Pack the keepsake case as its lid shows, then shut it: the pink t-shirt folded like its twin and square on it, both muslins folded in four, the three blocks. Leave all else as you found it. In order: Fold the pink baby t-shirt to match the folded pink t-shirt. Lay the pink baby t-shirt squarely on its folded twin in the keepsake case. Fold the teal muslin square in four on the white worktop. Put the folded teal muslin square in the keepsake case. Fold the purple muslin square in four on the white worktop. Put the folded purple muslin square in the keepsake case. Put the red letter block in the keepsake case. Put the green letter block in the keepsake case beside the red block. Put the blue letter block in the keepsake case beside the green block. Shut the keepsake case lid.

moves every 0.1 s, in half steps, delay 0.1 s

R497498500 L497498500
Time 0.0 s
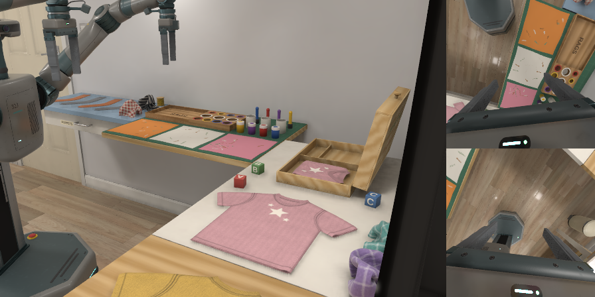C520 R375550564500600500490500400128e330503495 L444552668500600500510500600128e371508707

B503500497
B511500489
B521500478
B531499467
B540498458
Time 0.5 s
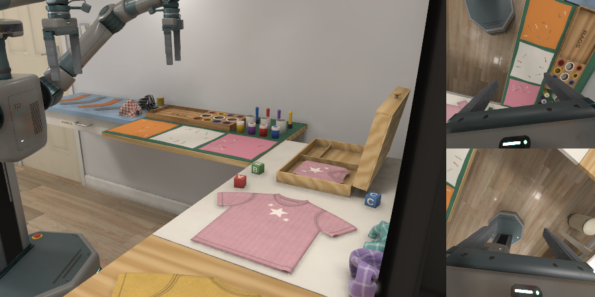C520 R380549557500600500484500401128e331503491 L455552657500600500516500599128e385508700

B547498451
B552498446
R496498499 B555497443
B555497442
B554497443
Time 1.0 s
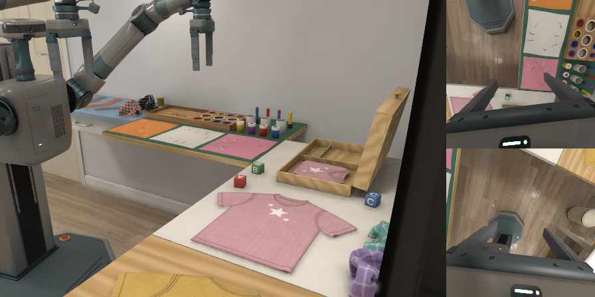C520 R394550532500600500465500407128e331503477 L488553615500600500535500594128e427508671

B551497446
B546497451
B538498459
B529499468
B520500478
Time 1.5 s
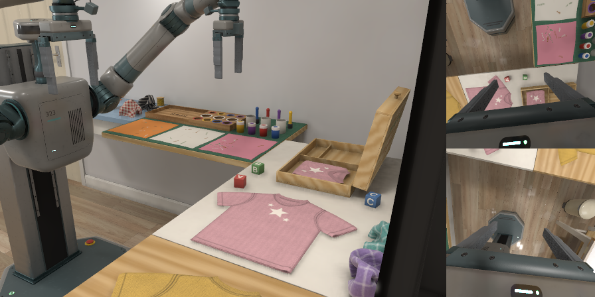C520 R400550509500600500449500414128e329503466 L507553574499600501551500586128e457508641

B510500489
B505501498
B509502501
B519504500
B529505500
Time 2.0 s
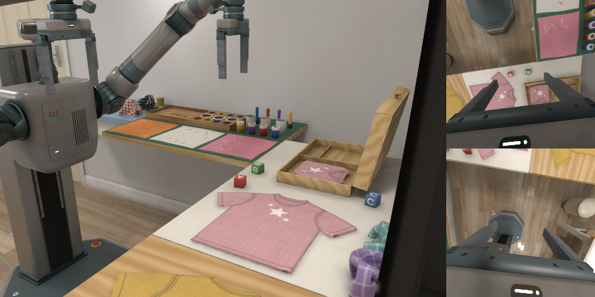C520 R403549506500600500448500415128e333503464 L511551570500600500552500585128e464508636

B537507500
B544508500
B549509500
B553509500
B555510500
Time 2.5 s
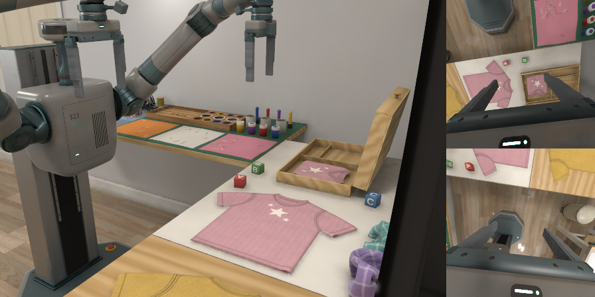C520 R427550496500600500447500415128e356503454 L535552560500600500552500585128e487508626

B557511500
B557511500
B555510500
B551509501
B547508501
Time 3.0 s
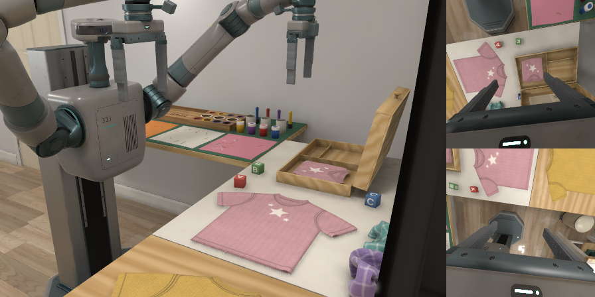C520 R456550485500600500448500415128e385503443 L564553549499600500552500585128e515508616

B541507500
B533506499
B525505500
B517503500
B508501500
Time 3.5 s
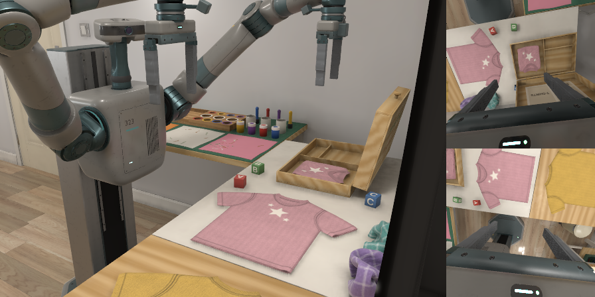C520 R472550479500600500448500415128e400503437 L580552543499600500552500585128e531508610

hold
hold
hold
hold
hold
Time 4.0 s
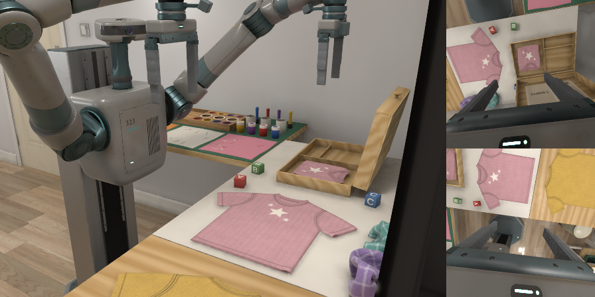C520 R472550479500600500448500415128e401503437 L579552543500600500552500585128e532508609

hold
hold
R500518497500512500494 L477516498500484500494
R505538494500524500488 L456536492500470500488e506508525
R508552489500532500500 L441550488500458500500e506506532
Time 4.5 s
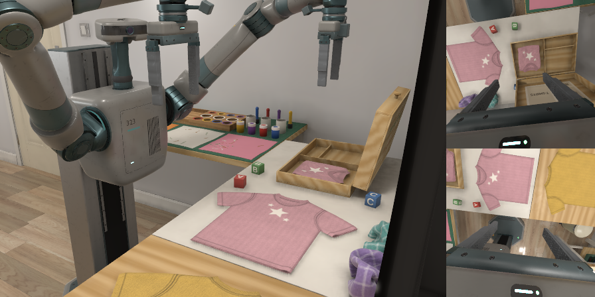C520 R472553478500600500443500418116e401504436 L577555542500600500546500589116e532508611

R508554489500534500494 L438552486500456500494
R508554489500534500500 L437552488500454500500
R507554490500534500494e500506493 L435552486499454502494e504506521
R506556489500534500500e499506494 L437552488499454502500e506508519
R508554489498534499494e501506496 L437552488497456500494e508512516
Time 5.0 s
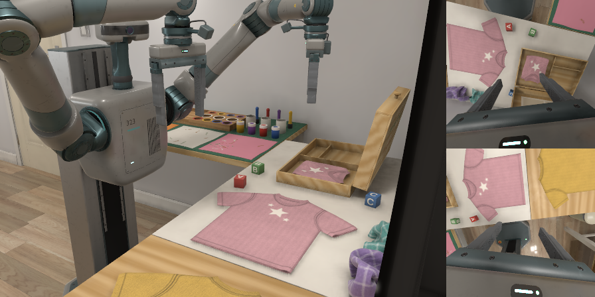C520 R474565475499600500424500436104e401505435 L564567539500600500513500599104e532508617

R508554489498534499500e503508492 L437552488500456500500e503504510
R508554489500534500494e506508492 L437552488500456500494e505506506
R507554490501534498500 L438552486499454502500
R508556489500534500494e512516484 L438554486499454502494e506504499
R508554489500534500500 L437552488499454502500e502500494
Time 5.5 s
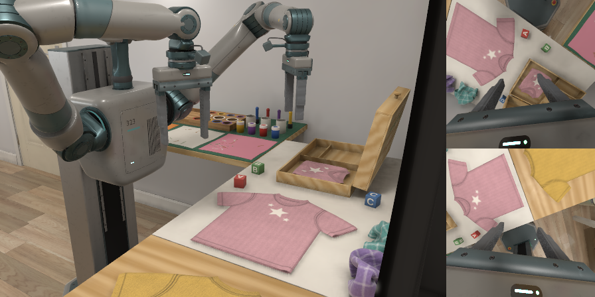C520 R477577473500600500409500457086e402507433 L550579536500600500479500598086e532508619

R508554489500534500494 L437552488499454502494e497496490
R508554489498534499500 L437552488499454502500e504504488
R507554490498534499494e516520485 L437552488500456500494e506506485
R507556490498534499500 L437552488500456500500
R508556489501534498494 L440554487500456500494
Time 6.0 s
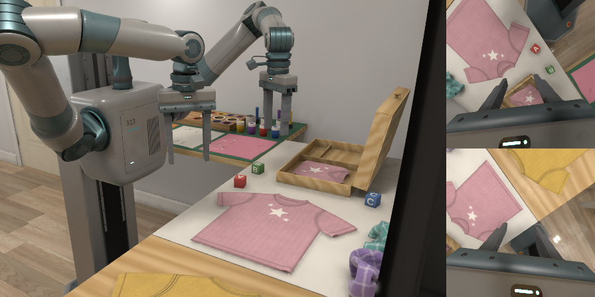C520 R479589470500600500402500482074e405510430 L537591533500600500448500585074e531508616

R507556488500534500500e520526480 L438554486499454502500
R508554489500534500494e524532475 L437552488499454502494e491490468
R507554490500534500500 L437552488499454502500e489488464
R509554492500534500494 L438552489500454500494e490490460
R507554490500534500500 L438552489500454500500e498500459
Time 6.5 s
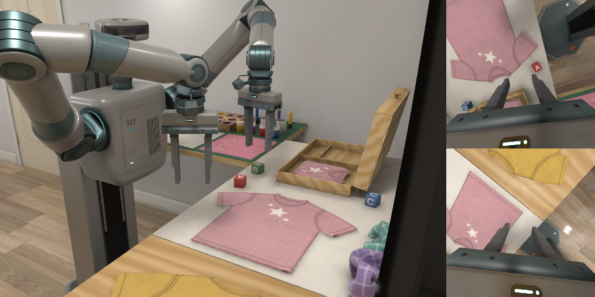C520 R481602467499600500400499508056e409515427 L524603530500600500422500562056e528505609

R507554490500534500494e522526484 L437552488498456499494e501502456
R508554489498534499500e522530481 L437554488499456502500e493496450
R508554489498534499494e524538475 L440554487499454502494e480486443
R508556489498534499500e525544474 L437552488499454502500
R508556489501534498494e523550472 L437552488500454500494
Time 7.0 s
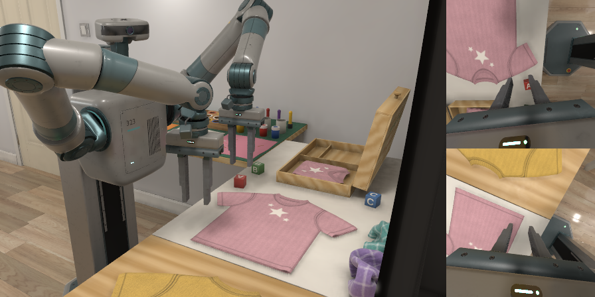C520 R483614465500600500406500533044e414521423 L510615527500600500405500532044e525502598

R510554490501534498500e521542478 L438552489500454500500
R510550490500532500500 L441550488500458500500
R505534494498522499500 L460534493497470500500
R503518500498512499500 L480516497
hold
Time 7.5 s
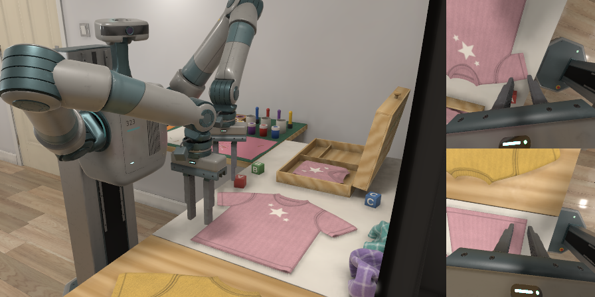C520 R484624462500600500414500552038e417527420 L500624524500600500400500506038e516499585

R500498503 L498500503500500500500
hold
hold
hold
hold
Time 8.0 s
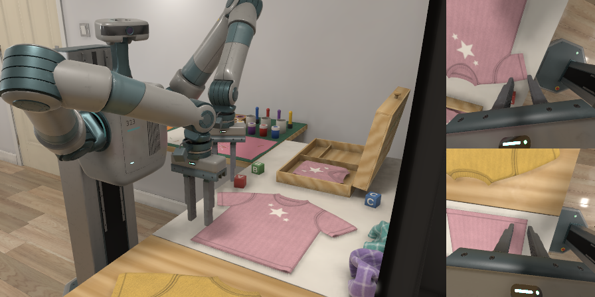C520 R485624463500600500415500552038e417527420 L500624524500600500400500506038e516499585

R498496503 L499496504
hold
R498496503
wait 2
R500514503e510524487 L500514503500498500500
R502528501e516542479 L500530503500496500500
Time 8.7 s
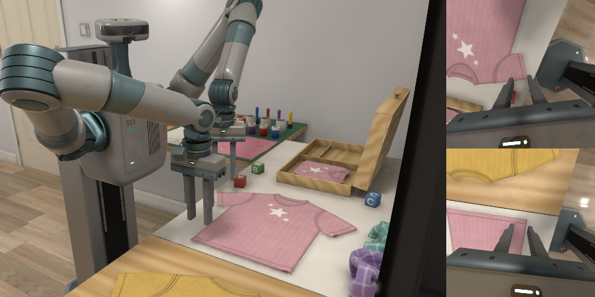C520 R484624463500600500415500552038e417528420 L500624525500600500400500506038e516499585

R503540500 L502540504500494500500
R503540500 L503540502500494500500
R502534501 L503534502500494500500e511518476
R500530503 L500530503500494500500e517520480
R500526503500500500500 L500526503e521522486
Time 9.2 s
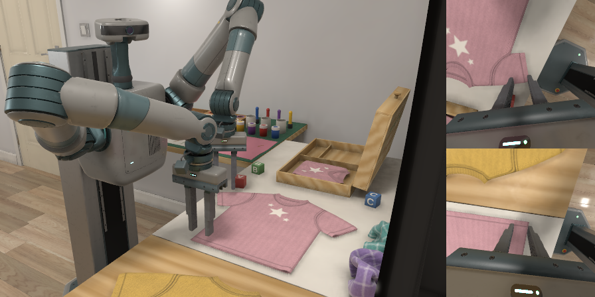C520 R485632462500600500415500552038e420535417 L501632525500600500400500501038e517502579

R500524503 L499524502e523522490
R499520502 L499520502e523522492
R499516502 L499518502e525522494
R499512502 L499514502e525522496
R500510503 L500512503e524520498
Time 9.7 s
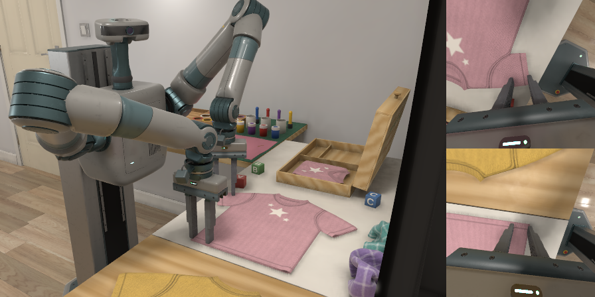C520 R485637462500600500415500552038e422537416 L501637525500600500400500500038e522506577

Le517516500
hold
R499506502
hold
hold
hold
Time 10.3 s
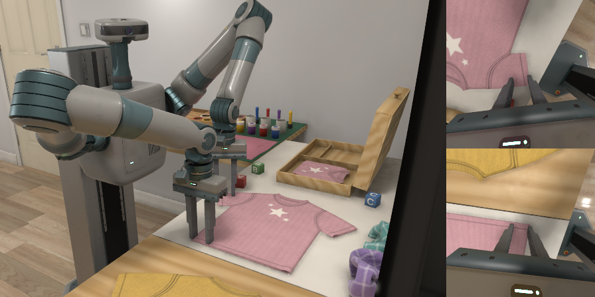C520 R485637462501600499415501552038e422537416 L501637525500600500400500500038e524507578

R499506502502500501497 L500506503500500500496
hold
R499506502502500501497
hold
R498506503502500501497 L500506503501500498496
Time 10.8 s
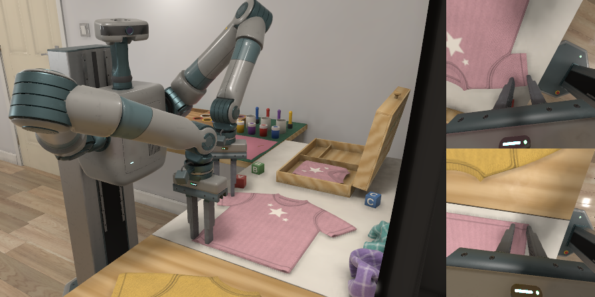C520 R485637462501600500415501552032e422537416 L501637525500600500400500500034e524507578

hold
hold
hold
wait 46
R498506503500500503497 L500506503500500500496
hold
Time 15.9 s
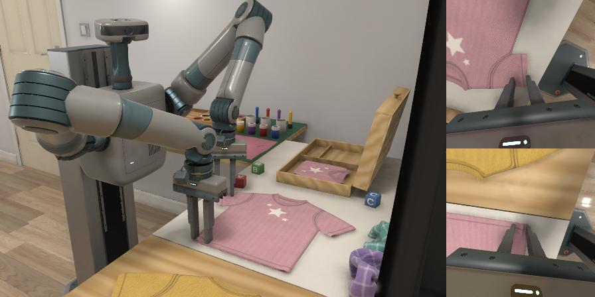C520 R485637462501600500415501552027e422537416 L501637525500600500400500500031e524507578

R498504503502500501497
hold
hold
L500504503500500500497
hold
